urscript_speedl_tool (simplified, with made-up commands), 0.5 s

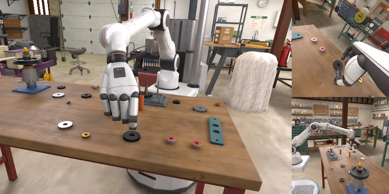R -30 291 534, 13 99 2, 14 0 -99, 31, tips 23 30 157, 23 103 159, 9 62 106, -14 57 93, -31 55 85. Base. Camera 334, 2 35 94, 100 -5 0

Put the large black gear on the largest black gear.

speedl(in_tool([-0.003, 0.021, 0.030, 0.00, 0.00, 0.00]), a=5)
rq_move(199)
set_thumb([0.000, 0.000, 0.000])
set_index([0.000, 0.000, 0.000])
set_middle([0.000, 0.000, 0.000])
set_ring([0.000, 0.000, 0.000])
set_little([0.000, 0.000, 0.000])
set_base([0.000, 0.000, 0.000])
